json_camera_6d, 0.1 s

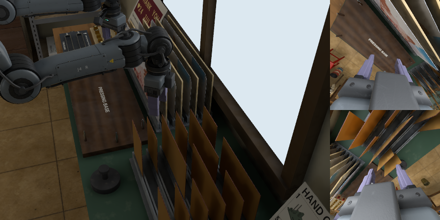R -21 -17 1160, -1 77 64, -32 60 -73, 62. L -193 -253 1485, 0 78 63, 80 38 -46, 61. Base. Camera 1021, 0 -77 -64
{"right": {"position": [-0.021, -0.017, 1.160], "rotation": [0.948, 0.208, -0.243, -0.319, 0.603, -0.731], "gripper": 0.062}, "left": {"position": [-0.193, -0.253, 1.485], "rotation": [0.596, -0.508, 0.622, 0.803, 0.376, -0.462], "gripper": 0.061}, "base": [0.000, 0.000, 0.000]}

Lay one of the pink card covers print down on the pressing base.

{"right": {"position": [-0.014, -0.007, 1.161], "rotation": [0.886, 0.300, -0.354, -0.464, 0.564, -0.683], "gripper": 0.056}, "left": {"position": [-0.179, -0.255, 1.494], "rotation": [0.463, -0.566, 0.682, 0.886, 0.295, -0.357], "gripper": 0.055}, "base": [0.000, 0.000, 0.000]}
